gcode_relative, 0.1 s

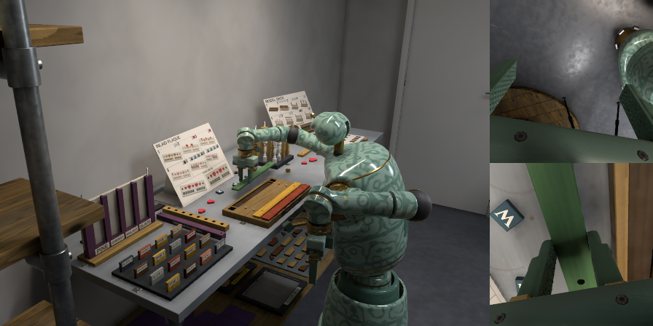R 594 -159 57, 0 0 -100, -98 21 0, 34. L 176 562 123, 0 0 -100, 0 -100 0, 110. Base. Camera 77 1639 839, 26 -90 -35, -96 -28 0

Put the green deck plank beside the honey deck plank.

T1 G91 G1 X-2.4 Y3.4 Z11.0 A0.0 B0.0 C0.0 S24.3
